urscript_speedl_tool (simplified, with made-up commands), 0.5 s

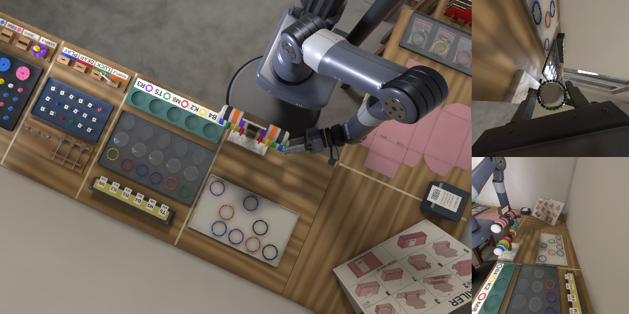R 176 976 104, -93 31 -19, -20 -87 -46, 61. Base. Camera 1108, -1 100 7, 100 1 0

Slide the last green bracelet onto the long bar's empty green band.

speedl(in_tool([-0.040, 0.000, 0.048, 0.00, 0.00, 0.00]), a=5)
rq_move(120)
set_base([0.000, 0.000, 0.000])
